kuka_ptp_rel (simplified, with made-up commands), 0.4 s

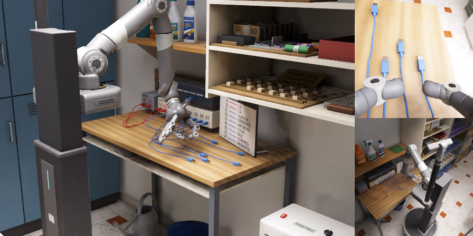R joints 7 49 4 125 121 -59 88, 410 -212 880, -18 -69 -70, -98 12 14, 22, tips 0 -24 158, 30 125 157, 0 21 160, -30 124 157. Torso joints 851. Camera -932 -1673 1544, 63 72 -27, 75 -66 0

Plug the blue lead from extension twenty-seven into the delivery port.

PTP_REL {A1 2.66, A2 4.35, A3 -3.18, A4 0.67, A5 -7.41, A6 4.41, A7 4.61}
GRIP(22.2)
